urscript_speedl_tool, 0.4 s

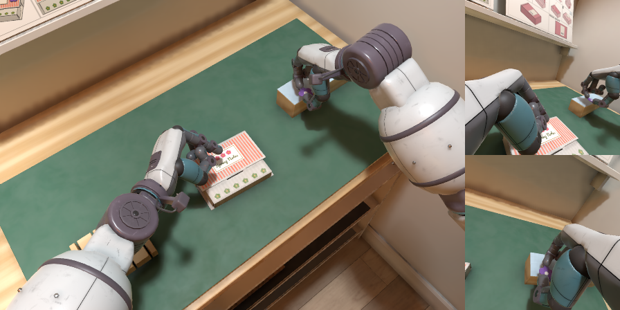R 142 696 600, -14 99 -1, -27 -3 96, 9, tips 24 38 133, 26 79 135, 9 55 81. L -53 689 448, 67 62 41, 30 27 -91, 0, tips 30 -55 100, 26 -59 153, 9 -54 93. Base. Camera 1579, -2 84 54, 100 2 0

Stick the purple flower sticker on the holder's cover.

speedl(in_tool([0.216, -0.098, 0.040, -0.01, -0.01, 0.09]), a=5) # right
rq_move(255) # right
set_thumb([0.000, 0.000, 0.000]) # right
set_index([0.000, 0.000, 0.000]) # right
set_middle([0.000, 0.000, 0.000]) # right
speedl(in_tool([0.000, 0.000, 0.000, 0.00, 0.00, 0.00]), a=5) # left
rq_move(255) # left
set_thumb([0.000, 0.000, 0.000]) # left
set_index([0.000, 0.000, 0.000]) # left
set_middle([0.000, 0.000, 0.000]) # left
set_base([0.000, 0.000, 0.000])
